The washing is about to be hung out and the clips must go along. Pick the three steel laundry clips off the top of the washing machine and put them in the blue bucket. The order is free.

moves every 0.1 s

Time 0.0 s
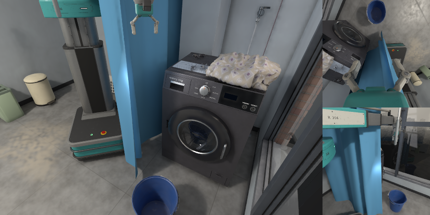C535 R483533421500600500403500476070e466485439

hold
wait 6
R504500506500496500483
R508500513500491500500
R513500519500487500500
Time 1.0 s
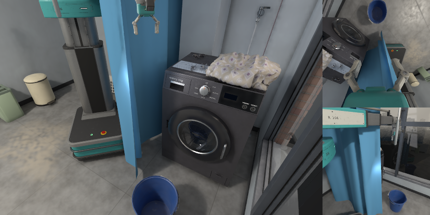C535 R485533423500600500405500469065e468485441

R515500523500484500500
R516500525500482500500
R516500525500482500500
R517500525500483500500
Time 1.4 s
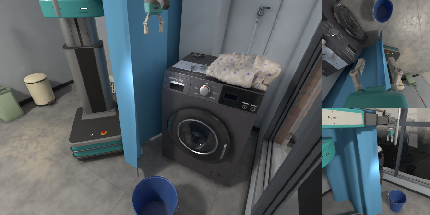C535 R492533434500600500416500446053e474485451

R517500524500483500500
R517500525500482500500
R516500525500482500500
R516500524500483500500
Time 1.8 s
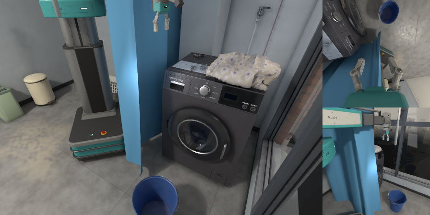C535 R499533445500600500434500425053e480485460

R517500525500483500500
R517500525500482500500
R517500525501482500500
R516500524501483500500
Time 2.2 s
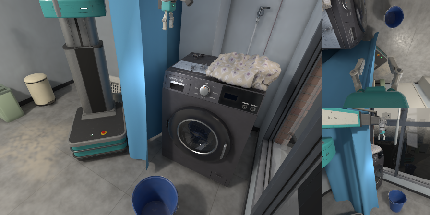C535 R507533456500600500456500410053e487485470

R516500524500483500500
R517500525500482500500
R517500525500482500500
R517500525500483500500
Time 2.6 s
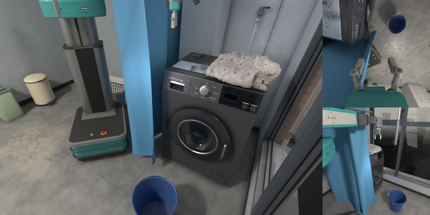C535 R514533467499600500482500402053e493485479

R516500525501483500500
R516500524501483500500
R517500524500483500500
R517500525500482499500
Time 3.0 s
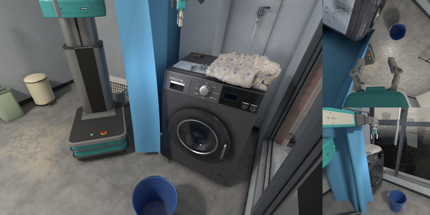C535 R522533477499600500508500400053e500485489

R516500525500482499500
R516500525500483500500
R517500525501483500500
R517500525501483500500
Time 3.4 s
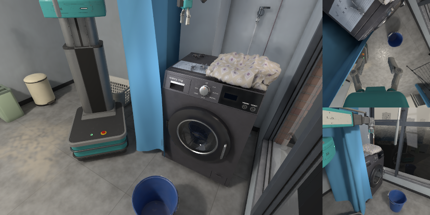C535 R529533489500600500535500406053e506485498

R516500525500482500500
R516500525500482500500
R517500524500483500500
R517500524500483500500
